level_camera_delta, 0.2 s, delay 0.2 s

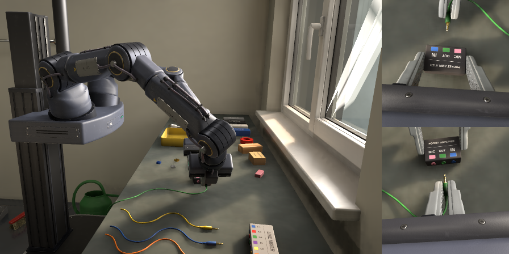R 51 357 787, -5 77 64, 100 0 8, 7. L 43 370 868, 6 71 -70, -100 0 -9, 59. Camera 391, 0 24 97, 100 -2 0

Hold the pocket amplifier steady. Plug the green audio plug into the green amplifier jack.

R500509513500499500493 L500500500500500500490
